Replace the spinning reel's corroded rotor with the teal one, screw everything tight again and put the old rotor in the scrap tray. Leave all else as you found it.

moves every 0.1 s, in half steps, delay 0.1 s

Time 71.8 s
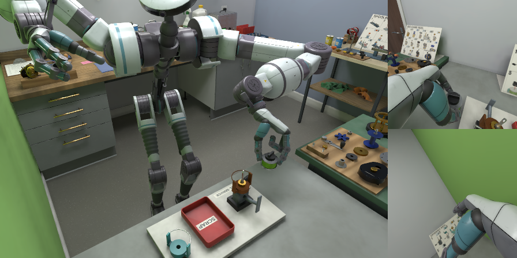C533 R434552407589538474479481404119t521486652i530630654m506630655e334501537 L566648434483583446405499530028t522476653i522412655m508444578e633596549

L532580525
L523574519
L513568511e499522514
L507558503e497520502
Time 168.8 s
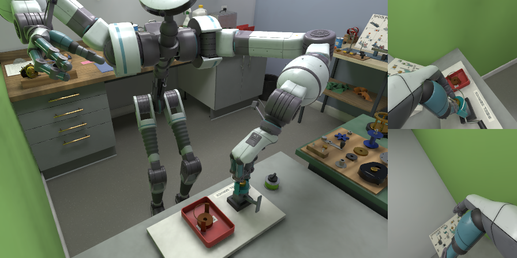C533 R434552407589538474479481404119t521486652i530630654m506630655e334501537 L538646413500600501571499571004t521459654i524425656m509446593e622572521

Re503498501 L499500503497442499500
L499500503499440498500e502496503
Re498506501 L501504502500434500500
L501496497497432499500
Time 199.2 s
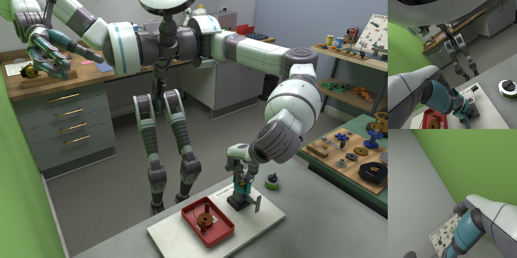C533 R433551408589538473479481404119t521486652i530630654m506630655e335500537 L536649413499600500552501414000t543452652i525435653m509446585e592584485

L512554500498520497500
hold
hold
hold
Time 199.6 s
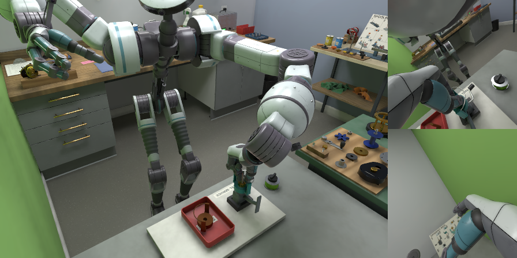C533 R433551408589538473479481404119t521486652i530630654m506630655e335500537 L535649413499600502542502409000t545451652i525435653m509446585e591584483

L514536501496494498500t486501501m500500501
L514522501496480498500t486503502i499495502m500500504
L512508500496466498500t486508502i499490502m500500507e533494527
L510498501496454498500t489506502i499492502m500500507
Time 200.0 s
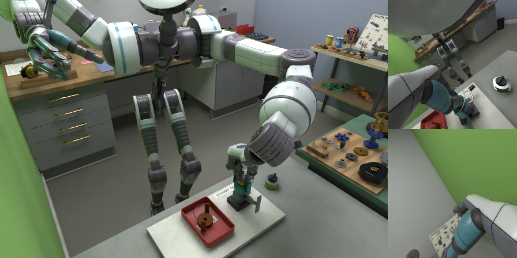C533 R434552407589538474479481404119t521486652i530630654m506630655e334501537 L536649413500600502553502415000t539453653i525433654m509446587e594584486

L505490501497434499500t488509501i499490501
L503482501497416499500t486506500i499494501e565490564
Re502500499 L503482501496402500500t486507499i499492500e574484579
L503486501497398502500t495501499i499496500e575482585
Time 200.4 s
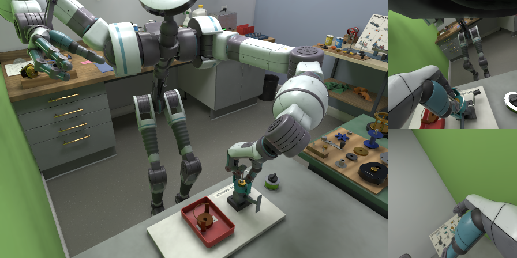C533 R434551407589538474479481404119t521486652i530630654m506630655e334501537 L537646413502600501589499453006t522461654i524424655m509446593e606581498

L501492502498414504500t501501500e560486576
Re502496499 L500490500498438504500t504499500i500501500e542486557
L500494500498468504500e524494532
Re500506500 L500502500498490504500
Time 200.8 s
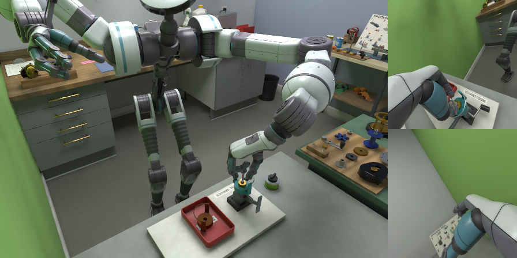C533 R434552407589538474479481404119t521486652i530630654m506630655e334502537 L537644413501600501600499508008t521462653i523421655m509446593e615578509

Li500501500
hold
hold
hold
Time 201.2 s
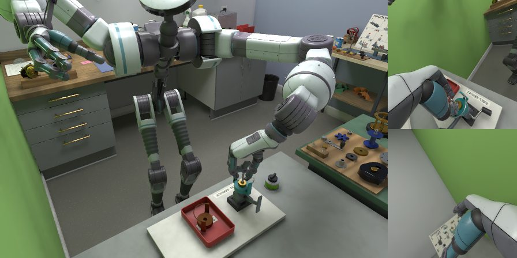C533 R434552407589538474479481404119t521486652i530630654m506630655e334501537 L537644413500600500600500509007t521462653i523422655m509446593e616578510

L500502500
L500504500
hold
hold
